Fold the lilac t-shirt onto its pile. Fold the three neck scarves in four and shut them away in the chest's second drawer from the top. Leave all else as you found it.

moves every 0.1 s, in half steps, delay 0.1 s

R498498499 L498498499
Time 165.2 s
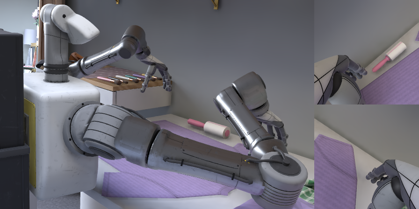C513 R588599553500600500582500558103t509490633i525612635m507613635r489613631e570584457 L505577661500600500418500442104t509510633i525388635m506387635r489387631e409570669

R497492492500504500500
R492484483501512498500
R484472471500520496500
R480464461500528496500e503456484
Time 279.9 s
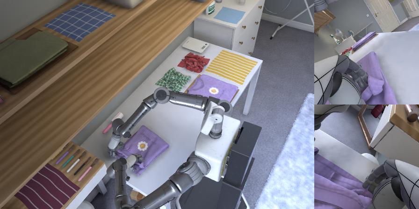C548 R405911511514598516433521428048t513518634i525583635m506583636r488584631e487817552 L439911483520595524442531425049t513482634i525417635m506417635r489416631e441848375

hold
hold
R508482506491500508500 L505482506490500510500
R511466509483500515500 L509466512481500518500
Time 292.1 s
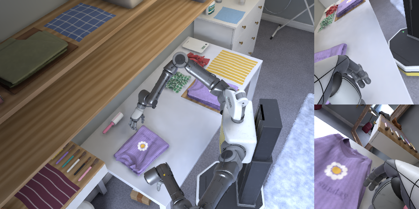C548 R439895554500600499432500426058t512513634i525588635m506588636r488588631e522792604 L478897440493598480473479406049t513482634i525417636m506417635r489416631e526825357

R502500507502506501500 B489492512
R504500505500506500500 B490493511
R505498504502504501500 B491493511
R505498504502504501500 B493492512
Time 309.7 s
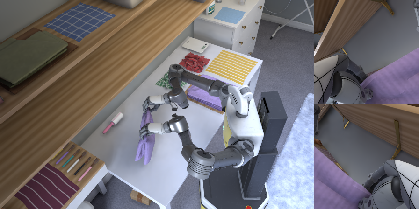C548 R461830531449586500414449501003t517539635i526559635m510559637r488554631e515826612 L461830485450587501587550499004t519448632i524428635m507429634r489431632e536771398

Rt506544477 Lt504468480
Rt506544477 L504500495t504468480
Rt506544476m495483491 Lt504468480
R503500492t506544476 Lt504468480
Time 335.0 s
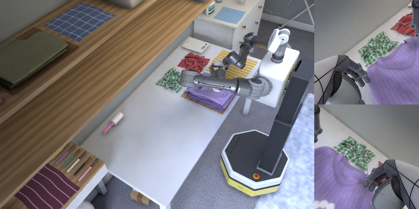C548 R590882664500600500418500557053t513516634i525586636m506586635r489586631e669843716 L564882626500600500582500442054t513484634i525415635m507414635r488414632e532789554

hold
hold
hold
hold
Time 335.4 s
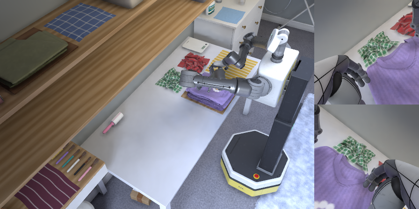C548 R590882664500600500418500557053t513516634i525586636m506586635r489586631e669843716 L564883626500600500582500442054t513484634i525415635m507414635r488414632e533789554

hold
R488498509500500500500t501503500i500496500m500497500r500496500 L488498506t501496500i500503500m500503500r500504500
R473498522t501507500i500493500m500493500r500493500 L471498515t501493500i500507500m500506500r500507500
R457500533t502510500m500491500r500495500 L453500524t502490500i500506500m500509500r500505500
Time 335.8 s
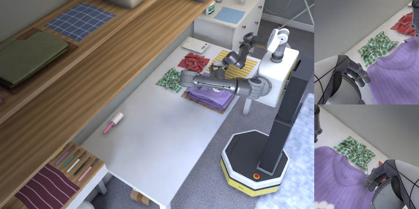C548 R588882666500600500418500557049t513518634i525583636m506584635r489584632e669842717 L561882627500600500582500442050t513482634i525417635m507416635r488416632e533788553

R444502543t501504500i500494500m500495500r500495500 L440502532t501496500i500504500m500504500r500506500e501494496
R438500548t500503500i500495500m500496500r500495500 L435500535503498500500t501496500i500504500m500504500r500505500e502492501
R438500548i500498500m500499500 L435500535t500498499i500501500m500501500e502498507
R439500546500498503500t501513497i500493498m500496499e471480498 L435500535t501485497i499507499m500504499
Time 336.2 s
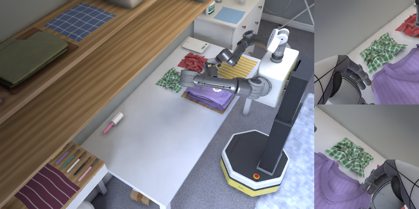C548 R577882674501600500418501557036t514524634i525576636m506577635r489578632e667839717 L549882634500600500582500443037t514476634i525423635m507422635r488423632e533785551

R439500546t500501500i500499500m500499500e466482494 L436500534t500499500i500501500m500502500
R438502548t500504500i500497500m500498500e462490491 L438502538t500495499i500504500m500502500
R438508548t499495502i500503501m500501501e457496487 L439508539499498502500t499506502i501498501m500500501
R439512549 L441512543t499504501
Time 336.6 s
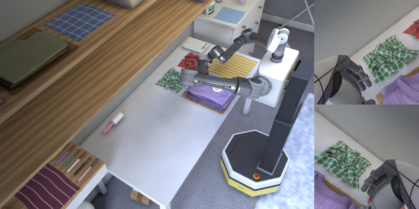C548 R563882685501600500418501557028t515529633i525573635m506574635r489575632e663834718 L535882642500600500582500443027t515469633i524426635m507425635r488425632e533784552

R440512547 L444514546502500501500
R440514547t500499500 L446516544
R443514544 L447516542t500501500e510538559
R453512534 L457514533
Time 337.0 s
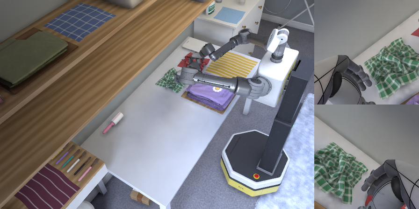C548 R549885697501600499418501557032t515527635i525575636m506575636r489575632e657833716 L521885653500600500582500443032t515473634i525425636m507425635r488425632e534786558

R469510524 L470508522
R486504512 L488506509
R497500500 L500504500
hold
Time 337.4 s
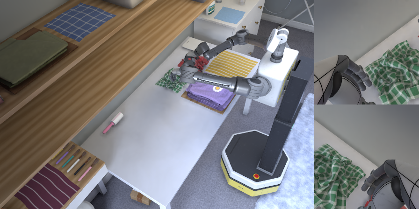C548 R541887703500600499418500557032t515527634i525575636m506575636r489575632e652833714 L513887659500600500582500443032t515473634i525425636m507425635r488425632e535788563

hold
R501512496500492500500 L501514496
R499522494500484500500 L498524496498502499500
R498534493500478500500 L496536499498504499500
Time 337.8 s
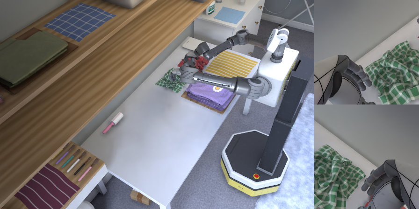C548 R541888703500600500416500555032t515527634i525575636m506575636r489575632e652833714 L513888659500600501582501443032t515473634i525425636m507425635r488425632e535789563

R496542492500472500500e473510482 L494544501500504500500
R495544491500468500500 L494548501499504502500
R495542491500468500500e472508481 L494546501499504502500e513556543
R496544492500468500500e467514477 L494546498500504500500e512556540
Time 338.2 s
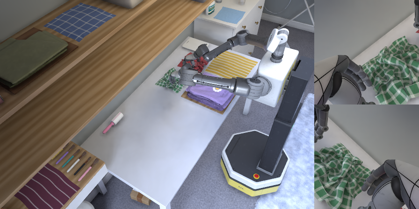C548 R539896702500600500407500536032t515527634i525575636m506575636r489575632e653835714 L511896660500600500581500441032t515473634i525425636m507425635r488425632e535796564

R496544492500468500500e464514475 L496546499500504500500
R499546492500474500500e460514474 L497546498500504500500
R499546492500480500500 L498548496
R503548492500488500500 L499548494
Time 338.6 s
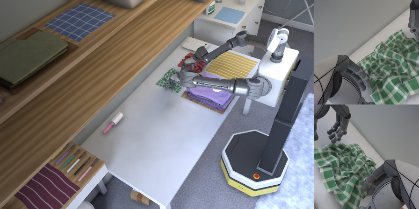C548 R537905701500600500401500514032t515527634i525575636m506575636r489575632e653836713 L509906661500600500579500438032t515473634i525425636m507425635r488425632e535803567

R505546494 L502546494
R506538495 L505538494
R506528495 L505530494
R506516495
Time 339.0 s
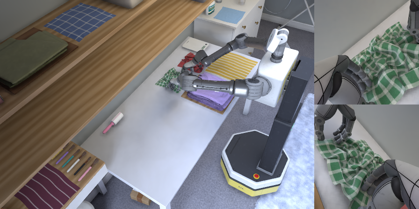C548 R537915701500600500400500509032t515527634i525575636m506575636r489575632e652841710 L509915661500600500578500438032t515473634i525425636m507425635r488425632e536812567

hold
hold
L503506492
hold
R502502497 Li499500500
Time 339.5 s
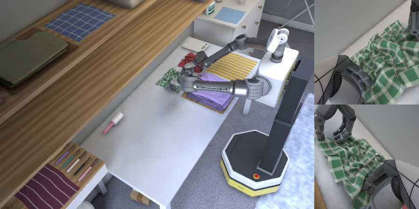C548 R537916701500600500400500509032t515527634i525575636m506575636r489575632e652842710 L509916661500600501578500438032t515473634i525425636m507425635r488425632e536814567

hold
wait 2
R504502495t501505500i500496500m500496500r500496500 L502504494t501496500i500504500m500504500r500504500
R501502496t501506500i500494500m500494500r500494500 Lt501495500i500505500m500505500r500506500
R501502496t501506500i500494500m500494500 L501504496t501495500i500505500m500505500r500506500
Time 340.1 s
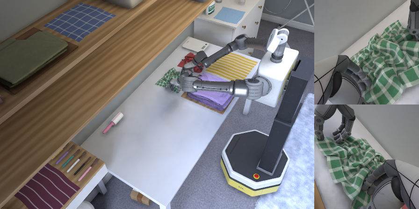C548 R537916701500600500400500509030t515528634i525574636m506574636r489575632e652842710 L509916661500600501578500438030t515473634i524426636m507426635r488426632e536814567

R501502496t501505500i500494500m500494500r500494500 L501504496t501496500i500505500m500505500r500506500
R501502496t501505500i500494500m500494500r500494500 L501504496t501496500i500505500m500505500r500506500
R501502496t501505500i500494500m500494500r500494500 L501504496t501496500i500506500m500505500r500506500
R501502496t501505500i500494500m500494500r500494500 L501504496t501496500i500506500m500505500r500506500
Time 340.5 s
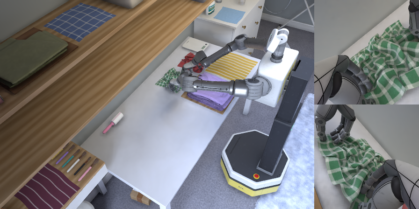C548 R536916701500600500400500509014t516535634i525566636m506566636r489566632e651842709 L508916662500600501578500438018t516467634i524433636m507433635r489434632e537814568

R501502496t501505500i500494500m500494500r500494500 L501504496t501496500i500506500m500505500r500506500
R501502496t501505500i500493500m500494500r500494500 L501504496t501496500i500506500m500505500r500506500
R502502494t501505500m500495499r500495500 L501504496t501496500i500506500m500505500r500506500
R502502494t501505500i500496499 L501504496t501496501i500507500m500505500r500506499
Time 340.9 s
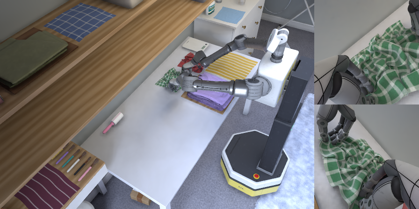C548 R535916701500600500400500509001t517541635i525558636m506558636r489559632e650841709 L507916663500600501578500438006t517462634i525440636m507440636r489442632e537814568

R501502496t500505498i499495498m500498499 L501504496497500500500t501496500i500507499m500506500r500505499
Rt502518493i498489496m500494498 Lt501495500i500506499m500506500
Rt502522490i497487494m500493497 L503504492t501492499m500506499
Rt501512496i498492497m500496499 Lt502481493i497510496m499506496
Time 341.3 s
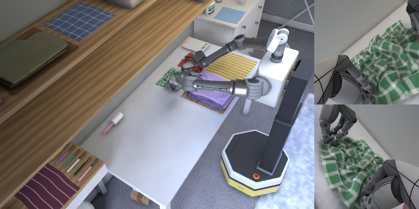C548 R534916701500600500400500509000t518546634i525555636m507554635r489556632e649841708 L507916663500600500578500438000t517461635i525445636m507445637r489448631e537813569

Rt500502499i499497499m499500500 Lt505464484i495518491m499512493
Rt500500499i499498499m499500500 Lt507453475i493525487m498516491
Lt507453475
Lt506455475
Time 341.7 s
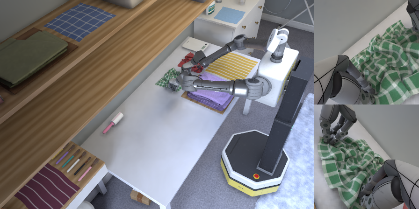C548 R534916701500600500400500509000t518545634i525555636m506554635r489556632e649841708 L507916663500600500578500438000t517459635i525446636m509445636r489448631e537814569

Ri500498499 Lt506455475
L503504492t506455475
L501502493t506455475
Lt506455475e519518538
Lt506455475
